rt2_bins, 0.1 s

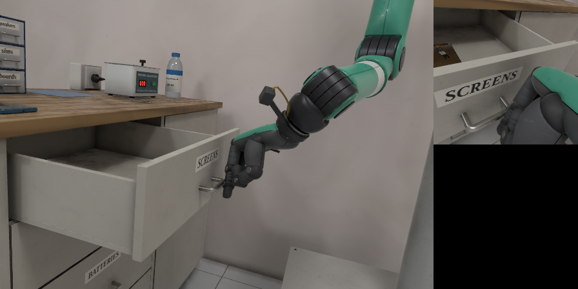R 365 379 27, 25 23 -94, 64 -77 -1, 0, tips 30 54 100, 26 58 153, 8 54 93. Camera 214 969 241, 30 -93 -19, -94 -32 10

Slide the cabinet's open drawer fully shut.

0 144 128 128 128 128 128 255 128 128 128 128 128 128 128 128 128
